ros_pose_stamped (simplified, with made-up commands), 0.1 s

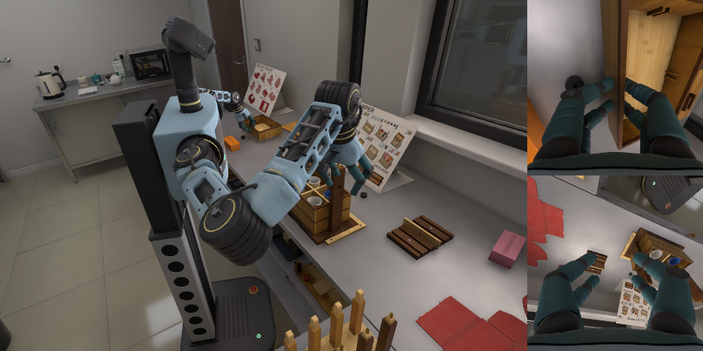R 413 -297 344, 18 15 -97, -67 74 -1, 47, tips 19 -32 131, 19 32 131, -19 32 131, -19 -32 131. L 244 741 56, 36 15 -92, 86 34 39, 1, tips 19 9 131, 19 -8 130, -19 -7 130, -19 10 131. Base. Camera 183 -854 753, 6 84 -54, 99 -13 -9
right_pose: {position: {x: 0.4132, y: -0.2965, z: 0.3438}, orientation: {x: -0.356, y: 0.927, z: 0.035, w: 0.112}}
right_gripper: {position: 0.0474}
right_thumb: {thumb_x: 0.0186, thumb_y: -0.0321, thumb_z: 0.1315}
right_index: {index_x: 0.0186, index_y: 0.0315, index_z: 0.1309}
right_middle: {middle_x: -0.0186, middle_y: 0.0322, middle_z: 0.1312}
right_ring: {ring_x: -0.0186, ring_y: -0.0318, ring_z: 0.1312}
left_pose: {position: {x: 0.2444, y: 0.7412, z: 0.0557}, orientation: {x: 0.549, y: 0.812, z: 0.164, w: 0.108}}
left_gripper: {position: 0.0011}
left_thumb: {thumb_x: 0.0191, thumb_y: 0.0095, thumb_z: 0.1305}
left_index: {index_x: 0.0186, index_y: -0.0079, index_z: 0.1298}
left_middle: {middle_x: -0.0186, middle_y: -0.0073, middle_z: 0.1300}
left_ring: {ring_x: -0.0186, ring_y: 0.0100, ring_z: 0.1307}
base: {forward: 0.0000, left: 0.0000, turn_left: 0.000}

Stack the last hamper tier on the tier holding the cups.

right_pose: {position: {x: 0.4127, y: -0.2978, z: 0.3437}, orientation: {x: -0.356, y: 0.927, z: 0.037, w: 0.113}}
right_gripper: {position: 0.0477}
right_index: {index_x: 0.0186, index_y: 0.0318, index_z: 0.1309}
right_middle: {middle_x: -0.0186, middle_y: 0.0325, middle_z: 0.1312}
right_ring: {ring_x: -0.0186, ring_y: -0.0320, ring_z: 0.1312}
left_pose: {position: {x: 0.2702, y: 0.6785, z: 0.0772}, orientation: {x: 0.549, y: 0.811, z: 0.167, w: 0.111}}
left_gripper: {position: 0.0000}
left_thumb: {thumb_x: 0.0190, thumb_y: -0.0176, thumb_z: 0.1138}
left_index: {index_x: 0.0186, index_y: 0.0280, index_z: 0.1028}
left_middle: {middle_x: -0.0186, middle_y: 0.0290, middle_z: 0.1025}
left_ring: {ring_x: -0.0186, ring_y: -0.0269, ring_z: 0.1018}
base: {forward: 0.0000, left: 0.0001, turn_left: 0.000}
